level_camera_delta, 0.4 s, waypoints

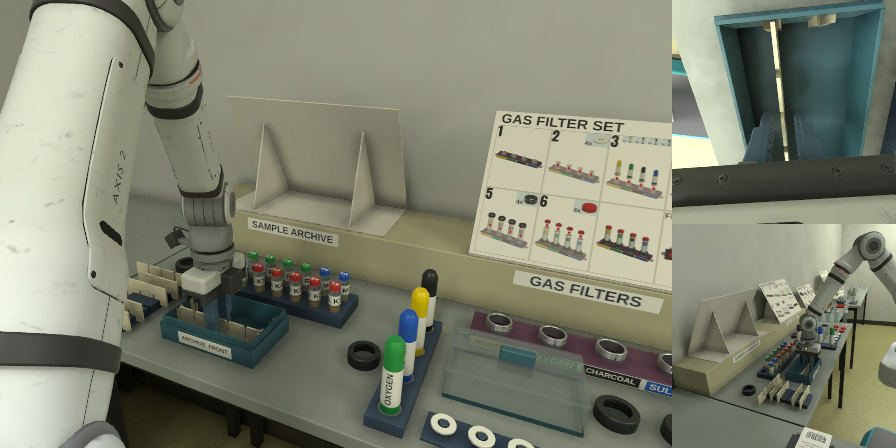R -193 455 650, 0 100 1, 40 0 92, 20. Camera 486, 1 37 93, 100 -3 0

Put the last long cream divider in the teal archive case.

R497455504
